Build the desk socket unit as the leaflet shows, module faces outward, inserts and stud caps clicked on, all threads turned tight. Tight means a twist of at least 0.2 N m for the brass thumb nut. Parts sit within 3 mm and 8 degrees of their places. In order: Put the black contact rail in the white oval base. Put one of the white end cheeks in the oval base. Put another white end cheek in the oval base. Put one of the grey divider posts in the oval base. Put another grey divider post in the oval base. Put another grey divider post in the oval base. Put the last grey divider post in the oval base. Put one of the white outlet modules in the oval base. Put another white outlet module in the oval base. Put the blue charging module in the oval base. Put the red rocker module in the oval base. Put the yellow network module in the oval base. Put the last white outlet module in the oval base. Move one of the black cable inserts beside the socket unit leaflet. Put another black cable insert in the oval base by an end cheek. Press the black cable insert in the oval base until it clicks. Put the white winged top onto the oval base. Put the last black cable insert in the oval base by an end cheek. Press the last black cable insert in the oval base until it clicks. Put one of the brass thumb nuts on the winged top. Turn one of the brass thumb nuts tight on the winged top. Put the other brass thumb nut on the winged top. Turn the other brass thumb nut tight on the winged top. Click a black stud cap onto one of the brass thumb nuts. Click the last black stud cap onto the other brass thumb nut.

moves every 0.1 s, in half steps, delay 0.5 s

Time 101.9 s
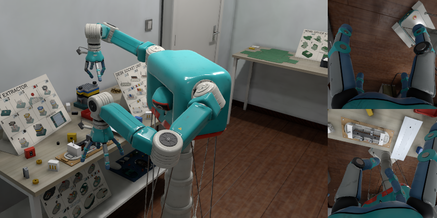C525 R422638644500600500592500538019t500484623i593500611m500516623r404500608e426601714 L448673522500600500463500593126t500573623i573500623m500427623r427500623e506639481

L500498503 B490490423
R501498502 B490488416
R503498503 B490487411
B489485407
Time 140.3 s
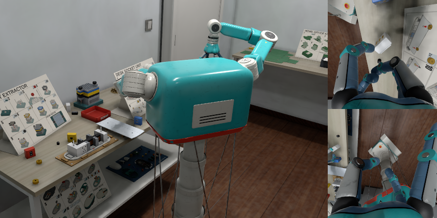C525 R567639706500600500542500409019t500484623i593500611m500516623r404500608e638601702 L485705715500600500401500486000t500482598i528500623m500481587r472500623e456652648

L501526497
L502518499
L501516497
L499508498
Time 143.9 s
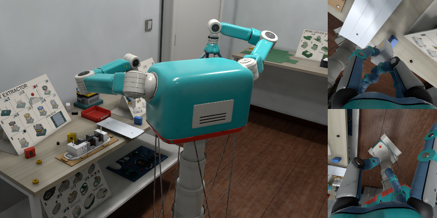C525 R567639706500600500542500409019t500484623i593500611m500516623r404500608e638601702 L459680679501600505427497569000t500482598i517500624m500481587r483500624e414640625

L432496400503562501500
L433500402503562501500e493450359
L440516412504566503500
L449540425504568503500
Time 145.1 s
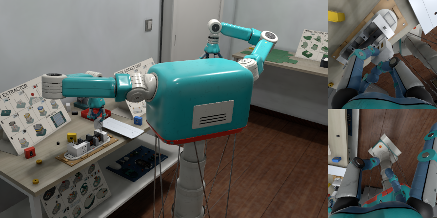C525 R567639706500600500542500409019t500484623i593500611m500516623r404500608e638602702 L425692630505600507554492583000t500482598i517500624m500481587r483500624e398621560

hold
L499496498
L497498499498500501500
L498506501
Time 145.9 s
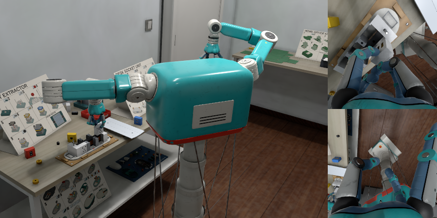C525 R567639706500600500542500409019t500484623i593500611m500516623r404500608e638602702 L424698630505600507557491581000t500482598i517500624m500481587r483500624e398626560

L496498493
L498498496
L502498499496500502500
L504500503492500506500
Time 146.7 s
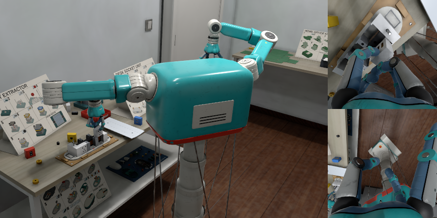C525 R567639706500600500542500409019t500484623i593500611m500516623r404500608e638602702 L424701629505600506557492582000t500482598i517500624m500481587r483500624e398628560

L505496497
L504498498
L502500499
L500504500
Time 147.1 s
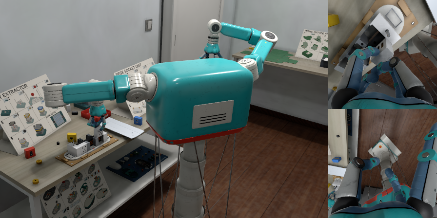C525 R567639706500600500542500409019t500484623i593500611m500516623r404500608e638602702 L424701630501600499558500582000t500482598i517500624m500481587r483500624e397632565

L500508500
hold
hold
hold
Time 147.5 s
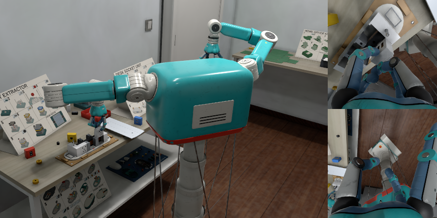C525 R567639706500600500542500409019t500484623i593500611m500516623r404500608e638602702 L425701630500600499558501582000t500482598i517500624m500481587r483500624e397633565

L499518498504500500500
L499538498507502501500
L501536497
L501522497
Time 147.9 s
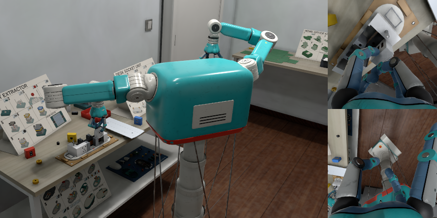C525 R567639706500600500542500409019t500484623i593500611m500516623r404500608e638602702 L425703630500600499558501582000t500482598i517500624m500481587r483500624e397634566

L502510499
hold
hold
hold
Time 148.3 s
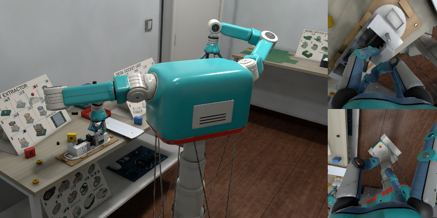C525 R567639706500600500542500409019t500484623i593500611m500516623r404500608e638602702 L425708630500600502558498581000t500482598i517500624m500481587r483500624e397636565

Lt500496493i503500500r496500500
Lt500496492
Lt500496491i504500500
L499498498t500496492i504500500r496500499
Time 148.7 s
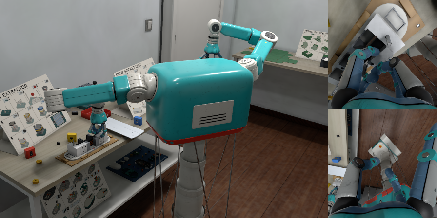C525 R567639706500600500542500409019t500484623i593500611m500516623r404500608e638602702 L425711630500600502558498581000t500482598i517500624m500481587r483500624e398638565

Lt500496494
Li504500499r496500499
Lr496500500
Li503500499r495500500
Li505500500r496500500
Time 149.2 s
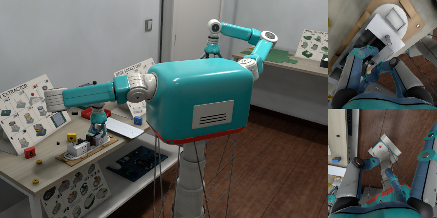C525 R567639706500600500542500409019t500484623i593500611m500516623r404500608e638602702 L425711630500600502558498581000t500482598i520500624m500481587r480500624e398638565

Lt500496492r497500500
hold
Lt500496491
L502496499t500496490
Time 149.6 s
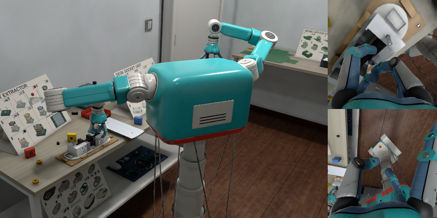C525 R567639706500600500542500409019t500484623i593500611m500516623r404500608e638602702 L425711630500600502558498581000t500482599i523500623m500481588r476500623e398638565

L500488500t500496491
L500476500
L500464500
L502456499
L501450497
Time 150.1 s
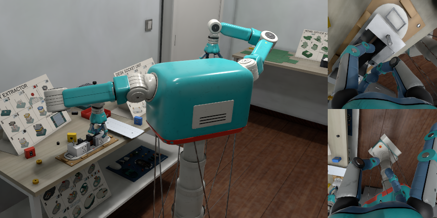C525 R567639706500600500542500409019t500484623i593500611m500516623r404500608e638602702 L425711630500600502558498581000t500482599i528500623m500481588r472500623e398638565

L499454498
L499470498
hold
hold
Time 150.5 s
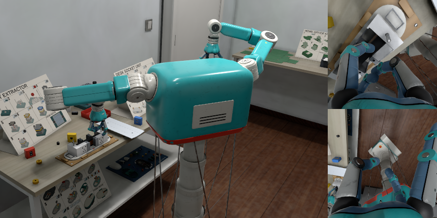C525 R567639706500600500542500409019t500484623i593500611m500516623r404500608e638602702 L425706630500600502558498581000t500482599i528500623m500481587r472500623e397635564

hold
L522492529500518500500
L543484561500536500500
L556478586498550501500
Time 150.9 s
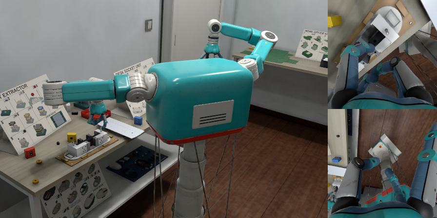C525 R567639706500600500542500409019t500484623i593500611m500516623r404500608e638602702 L425698630500600502558498581000t500482599i528500623m500481587r472500623e397630564

L565476597498560501500
L570478603500564500500
L573484604501564502500
L573492604501564502500
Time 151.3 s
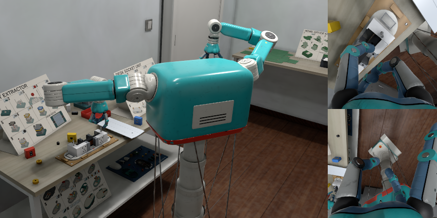C525 R567638705500600500542500409019t500484623i593500611m500516623r404500608e638602702 L428697634501600502566498576000t500482599i528500623m500481587r472500623e397632566

L573502604500564500500
L572512602500564500500
L572520602501564502500
L569524601503562501500
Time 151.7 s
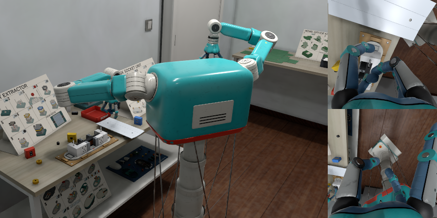C525 R567639706500600500542500409019t500484623i593500611m500516623r404500608e638602702 L442693656501600501592499540000t500482599i528500623m500481587r472500623e399643592

L566526594502558499500
L543538561502538499500
L518544525503518501500
L502530504
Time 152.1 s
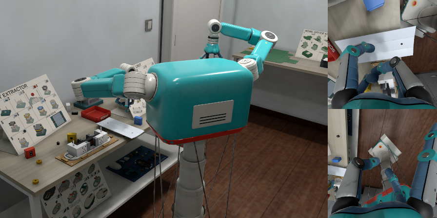C525 R567639706500600500542500409019t500484623i593500611m500516623r404500608e638602702 L458694678500600500600500493000t500482599i528500623m500481587r472500623e411646619

L499510498502502499500
hold
L502496499500500500500
hold
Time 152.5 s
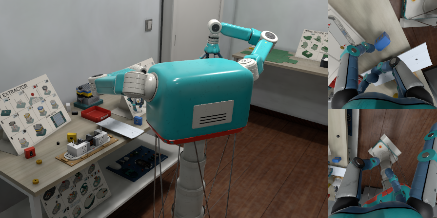C525 R567639706500600500542500409019t500484623i593500611m500516623r404500608e638602702 L469702695500600499591500459000t500482599i528500623m500481587r472500623e427647636

L501500497
L500520496
L499540494502498499500
L500538496
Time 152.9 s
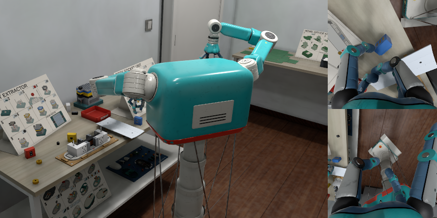C525 R567639706500600500542500409019t500484623i593500611m500516623r404500608e638602702 L469705695500600500590500457000t500482599i528500623m500481587r472500623e428649636

L499526498
L501518497
L501516497
L501510497
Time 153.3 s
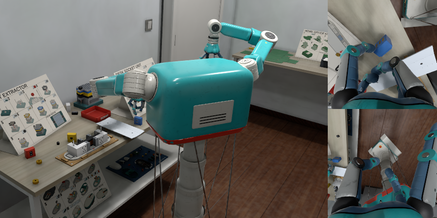C525 R567639706500600500542500409019t500484623i593500611m500516623r404500608e638602702 L469708695500600500591500458000t500482599i528500623m500481587r472500623e428650636

hold
hold
L500496500
Li497500501r503500501
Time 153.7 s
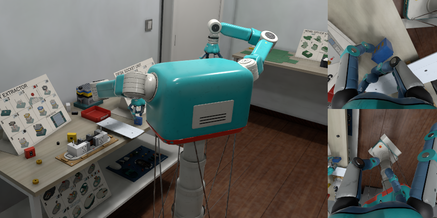C525 R567639706500600500542500409019t500484623i593500611m500516623r404500608e638602702 L469715694501600501591500458000t500482599i528500623m500481587r472500623e429653634

hold
Li497500501r503500501
Li497500501r503500501
Li496500500r504500500
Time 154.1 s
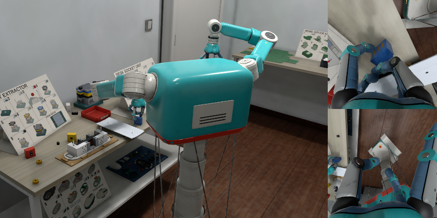C525 R567639706500600500542500409019t500484623i593500611m500516623r404500608e638602702 L469716694501600501591500458000t500482599i528500623m500481587r472500623e429654634

Li495500500r505500500
Li495500499r505500499
Li495500499r505500499
Li494500499r506500499
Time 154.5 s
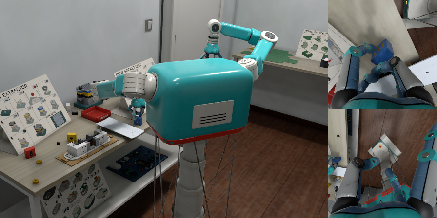C525 R567639706500600500542500409019t500484623i593500611m500516623r404500608e638602702 L469716695501600501591500458000t500482599i525500624m500481587r475500624e429654634

hold
hold
L499474498500498500500i495500499r505500498
L497448490500494500500i493500498r507500497
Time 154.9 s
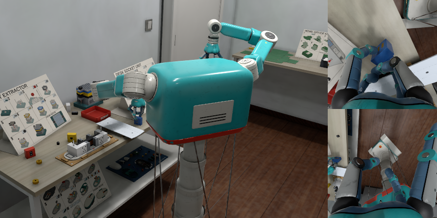C525 R567639706500600500542500409019t500484623i593500611m500516623r404500608e638602702 L469716695501600501591500458000t500482599i520500624m500481587r480500624e429654634

L487438457498480501500i492500497r508500497
L473442419496466502500r508500497
L465448394496454502500
L463454386496450502500e436496418
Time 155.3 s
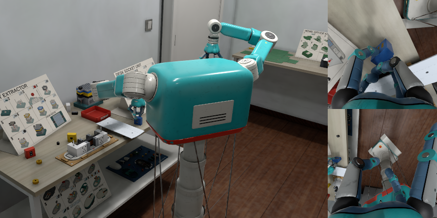C525 R567639706500600500542500409019t500484623i593500611m500516623r404500608e638602702 L469715694501600500591500458000t500482599i517500624m500481587r482500624e429654634

L460458385497448504500
L457462385497446504500
L447468388497446504500
L437472393497446504500
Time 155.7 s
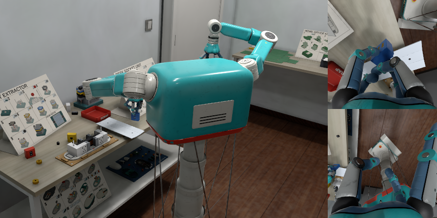C525 R567639706500600500542500409019t500484623i593500611m500516623r404500608e638602702 L465703683500600500597500476000t500482599i517500624m500481587r483500624e421649629

L424480400496446502500
L417488406496446502500
L410494412497448504500
L406496416498448505500
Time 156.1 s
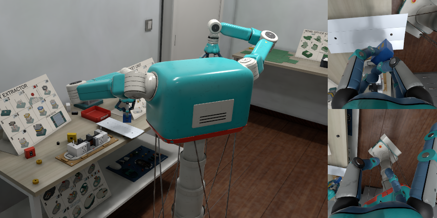C525 R567639706500600500542500409019t500484623i593500611m500516623r404500608e638601702 L455695658498600498599503515000t500482599i517500624m500481587r483500624e407647611

L404498417498450505500
L412504422498454505500
L441522448497468504500
L474538476498484501500
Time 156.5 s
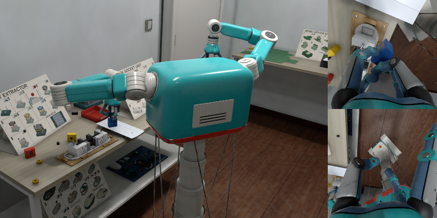C525 R567639706500600500542500409019t500484623i593500611m500516623r404500608e638601702 L438691637497600496585505553000t500482598i517500624m500481587r483500624e398639585

L493528495
hold
L500498500
hold
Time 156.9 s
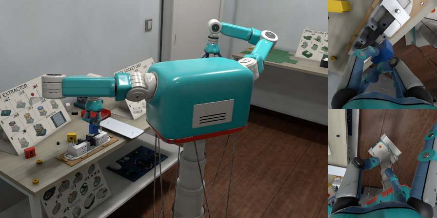C525 R567639705500600500542500409019t500484623i593500611m500516623r404500608e638601702 L419693621495600493561508579000t500482599i517500624m500481587r483500624e398621560

L499498498501500502500
L502498499504500507500
L502498499506500511500
L502506499
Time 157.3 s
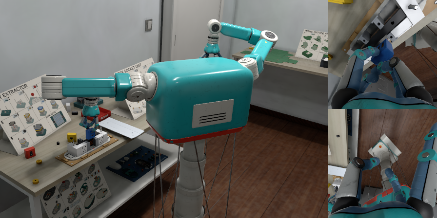C525 R567639706500600500542500409019t500484623i593500611m500516623r404500608e638601702 L417698619496600493557509581000t500482598i517500624m500481587r483500624e398622558

L501516497
L502516499
L502508499
L502502504
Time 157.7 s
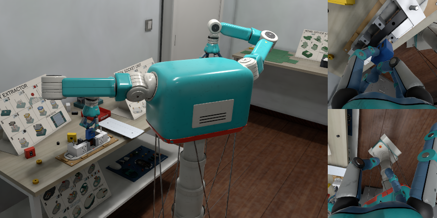C525 R567639706500600500542500409019t500484623i593500611m500516623r404500608e638601702 L417698619492600494557509581000t500482599i517500624m500481587r483500624e398622558

L503498505
L502498504504500498500
L501498497505500497500
L498498492509500495500
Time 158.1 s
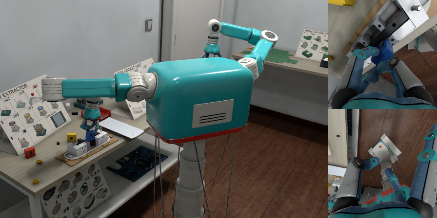C525 R567639706500600500542500409019t500484623i593500611m500516623r404500608e638601702 L417701619491599495557509582000t500482598i517500624m500481587r483500624e398624558

L495500491511500492500
L497500495508500494500
L500498496
L503496496502500499500
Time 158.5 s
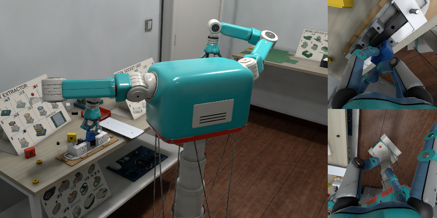C525 R567639706500600500542500409019t500484623i593500611m500516623r404500608e638601702 L417701620491600497557508582000t500482599i517500624m500481587r483500624e398625558

L504496495
L503498496
L501500497
L499506498
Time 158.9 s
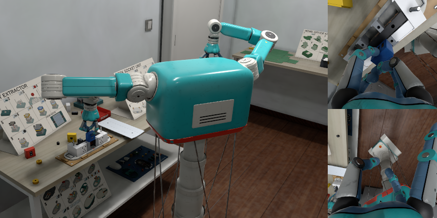C525 R567639706500600500542500409019t500484623i593500611m500516623r404500608e638601702 L417702619495600502557501582000t500482598i517500624m500481587r483500624e399620554

L500510500
hold
hold
hold
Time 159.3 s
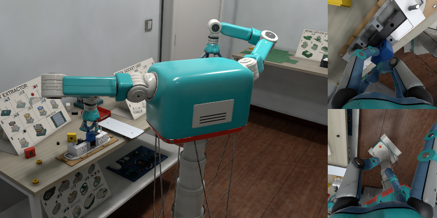C525 R567639706500600500542500409019t500484623i593500611m500516623r404500608e638601702 L417702619496600503557500582000t500482599i517500624m500481587r483500624e399619554

L500518500498500501500
L500536500496498502500
L500536500
L500522500
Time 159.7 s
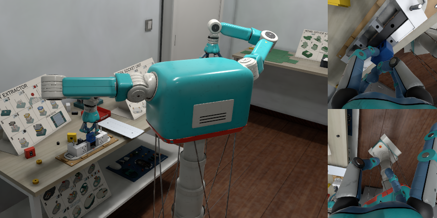C525 R567639706500600500542500409019t500484623i593500611m500516623r404500608e638601702 L417703619496600503557500582000t500482598i517500624m500481587r483500624e399620554

L502510499
hold
hold
hold
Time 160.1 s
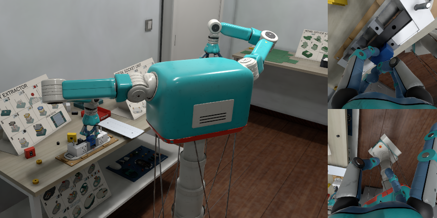C525 R567639706500600500542500409019t500484623i593500611m500516623r404500608e638601702 L417709619495600501556502583000t500482599i517500624m500481587r483500624e399625555

Lt500496494i504500500r497500500
hold
Lt500496493r496500500
Li504500499r496500500
